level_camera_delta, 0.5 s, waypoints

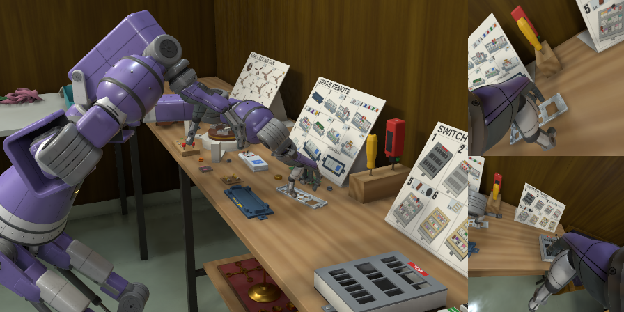R -53 386 1192, 0 100 0, 99 0 -16, 96, tips 15 -12 123, 21 106 124, 4 106 125, -13 107 122. L 188 655 1505, 0 100 0, -82 0 -57, 40, tips 15 -9 116, 15 -85 117, 6 -43 75, -10 -41 66. Base. Camera 696, -1 34 94, 100 3 0

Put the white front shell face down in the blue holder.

R500500500 L496479514500500500501t500500500i500500500m500501501r500500500 B500500500
